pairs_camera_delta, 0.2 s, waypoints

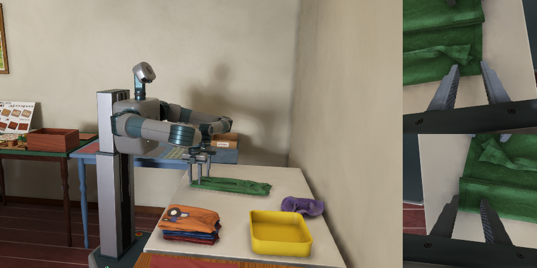R -34 257 1843, 1 94 35, 96 8 -26, 39. L 12 232 1957, -5 99 9, -96 -8 26, 40. Base. Camera 1472, 2 -97 -22

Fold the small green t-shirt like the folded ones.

R: position x=+2 y=+16 z=+2 rotation rx=+0.0 ry=+0.0 rz=-0.1 | L: position x=+2 y=+16 z=+2 rotation rx=-0.1 ry=+0.0 rz=-0.1 | base forward=+0 left=+0 turn_left=+0.0
